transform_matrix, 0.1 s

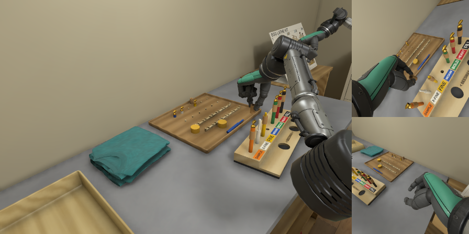R 613 -345 194, -20 54 -82, 94 34 0, 11, tips 15 29 125, 15 65 126, 6 43 74, -10 41 66, -21 39 59. L 574 132 163, 4 0 -100, -94 33 -4, 3, tips 14 -34 124, 16 -59 125, 7 -45 63, -10 -42 56, -21 -41 51. Base. Camera 256 735 489, 66 -57 -48, -68 -73 -7
right matrix: -0.282 0.939 -0.196 0.613 0.770 0.343 0.538 -0.345 0.572 0.001 -0.820 0.194; gripper: 0.011; thumb: 0.015 0.029 0.125; index: 0.015 0.065 0.126; middle: 0.006 0.043 0.074; ring: -0.010 0.041 0.066; little: -0.021 0.039 0.059
left matrix: -0.325 -0.945 0.038 0.574 -0.946 0.325 -0.004 0.132 -0.008 -0.037 -0.999 0.163; gripper: 0.003; thumb: 0.014 -0.034 0.124; index: 0.016 -0.059 0.125; middle: 0.007 -0.045 0.063; ring: -0.010 -0.042 0.056; little: -0.021 -0.041 0.051
base: 0.000 0.000 0.000

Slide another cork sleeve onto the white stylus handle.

right matrix: -0.282 0.939 -0.196 0.613 0.770 0.343 0.538 -0.345 0.572 0.000 -0.820 0.194; index: 0.014 0.066 0.125; ring: -0.010 0.041 0.065
left matrix: -0.345 -0.938 0.029 0.547 -0.938 0.345 0.002 0.144 -0.012 -0.026 -1.000 0.173; gripper: 0.000; thumb: 0.017 -0.049 0.119; index: 0.018 -0.046 0.120; ring: -0.010 -0.043 0.056; little: -0.021 -0.042 0.051
